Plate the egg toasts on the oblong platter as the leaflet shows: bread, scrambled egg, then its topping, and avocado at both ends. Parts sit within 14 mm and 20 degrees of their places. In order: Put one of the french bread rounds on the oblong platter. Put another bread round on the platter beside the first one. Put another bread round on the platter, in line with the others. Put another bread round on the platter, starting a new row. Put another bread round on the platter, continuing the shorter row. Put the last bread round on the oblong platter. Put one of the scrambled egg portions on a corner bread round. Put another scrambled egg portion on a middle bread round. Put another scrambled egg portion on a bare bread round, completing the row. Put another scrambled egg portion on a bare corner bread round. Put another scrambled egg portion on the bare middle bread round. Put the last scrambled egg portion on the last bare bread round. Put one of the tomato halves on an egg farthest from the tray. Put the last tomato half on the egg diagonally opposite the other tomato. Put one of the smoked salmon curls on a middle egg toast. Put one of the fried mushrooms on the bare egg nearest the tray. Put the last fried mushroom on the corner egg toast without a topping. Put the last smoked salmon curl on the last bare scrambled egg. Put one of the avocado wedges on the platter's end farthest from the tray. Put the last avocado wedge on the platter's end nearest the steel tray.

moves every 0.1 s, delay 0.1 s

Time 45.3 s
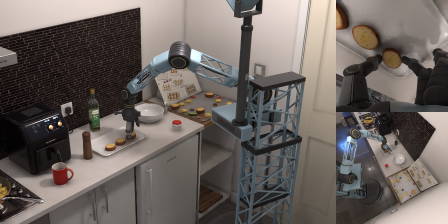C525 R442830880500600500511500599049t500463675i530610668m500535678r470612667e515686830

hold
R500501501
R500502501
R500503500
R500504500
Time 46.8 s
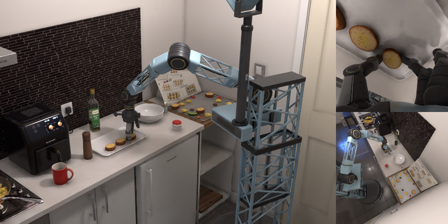C525 R442832880500600500511500599049t500463675i530610668m500535678r470612667e514687830

hold
Rr500505496
Rt500501500m500498500r500502498
Rt500499500m500501500r500501500
hold
Rt500499500m500501500r500502499
Rt500499500m500501500
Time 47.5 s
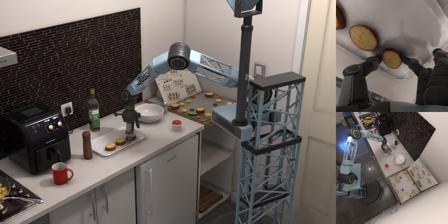C525 R442832880500600500511500599051t500462675i530610668m500536678r470612668e514687830

Rt500498500m500502500
Rt500494500i500502499m500506500r500501499
Rt500493500i500508495m500506500r500506495
Ri500511493m500505500r500509493
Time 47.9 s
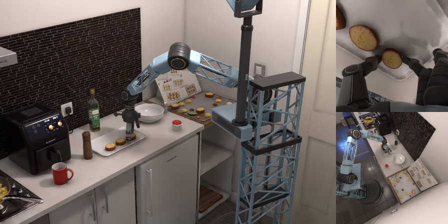C525 R442832880500600500511500599057t500459675i530611667m500539678r470613667e514687830

Ri500510492r500510492
R501497500i500506494m500502500r500507494
R501490501t500497500i500505496m500503500
R503481502i500503497
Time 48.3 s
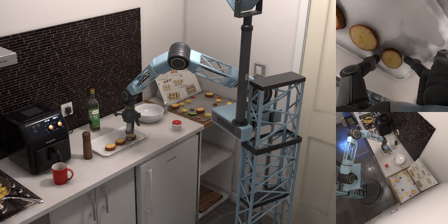C525 R442832880500600500511500599065t500455675i530619662m500543678r470623659e514687830

R509472506r500503497
R517467510500499500500i500505496r500504496
R528466516500497500500i500505496
R537468521500496499500i500508493
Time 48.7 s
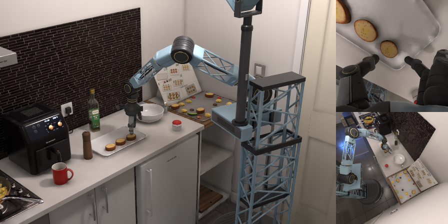C525 R447820883499600500510500600069t500453675i530619662m500545678r470622660e519678831

R543473525500495499500i500504496r500505496e522466512
R546477526500493499500e523468514
R547480527500491499500r500503497e523470517
R548482527500490499500e524471518
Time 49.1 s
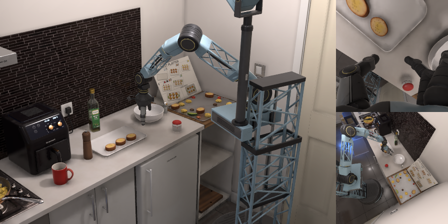C525 R465809893499600500501500600069t500453675i530624657m500545678r470625657e529663836

R549484528500490499500e524473520
R549486528500490499500e524476521
R548488531500491499500e522479522
R547491532500491499500
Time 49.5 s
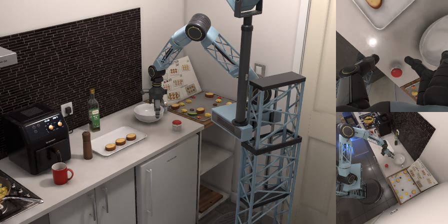C525 R485803904499600500486500599069t500453675i530624657m500545678r470625657e540651844

R546494534500490499500
R545496535500490499500
R544497537500491499500
R543500538500491499500
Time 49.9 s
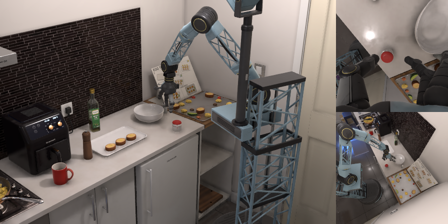C525 R504800919499600500472500596069t500453675i530624657m500545678r470625656e549644856

R542502539500490499500e512497529
R542504541500490499500e511499530
R540506542501490500500e510501532
R538509543501491500500
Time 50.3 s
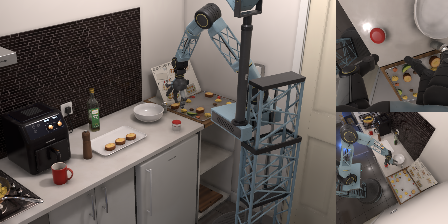C525 R521801935500600500458500591069t500453675i530624657m500545678r470625656e555642869

R536512543500491499500
R535514544500490499500
R534517544500490500500
R533518544501491500500
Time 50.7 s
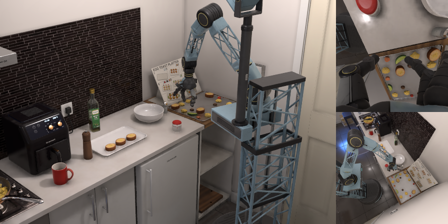C525 R536807953500600499445501584069t500453675i530625657m500545678r470625656e558645885

R532520543501492500500
R530521541501492500500
R529521538500494500500e508518537
R525521533500496500500e507518533
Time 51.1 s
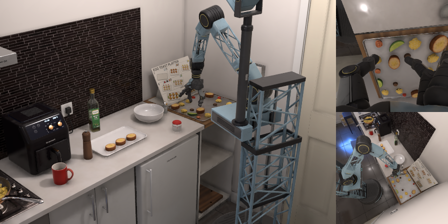C525 R549815970500600500436501576069t500453675i530624657m500545678r470625656e563651902

R520520526501497500500e506517528
R515519520e505514522
R509516512e502512516
R505512506e501508510
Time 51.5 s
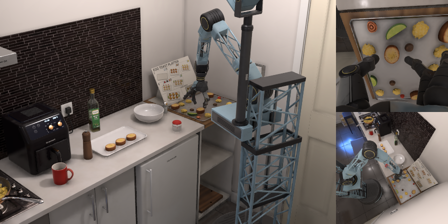C525 R556824981500600500433501574069t500453675i530624657m500545678r470625656e565658915

R502507501e500504504
Re500501501
hold
hold
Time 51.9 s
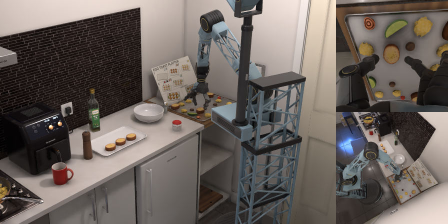C525 R557826981500600500433500574069t500453675i530624657m500545678r470625656e565661917

Rt500501500m500499500
R500502499500499500500t500503500i500496503m500495500r500496504
R500504498500498500500t500501500i500501500m500499500r500500501
R501505498500498500500
R501505499
